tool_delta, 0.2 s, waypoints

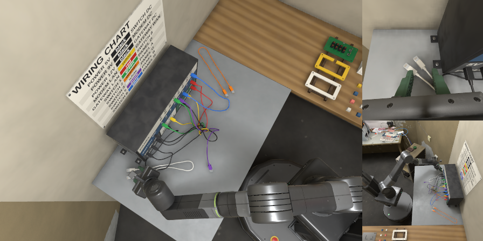R -188 1067 107, -48 78 40, 50 -12 85, 36. Base. Camera 1878, -1 95 30, 100 1 0

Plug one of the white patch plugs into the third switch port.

R501496501505499495500
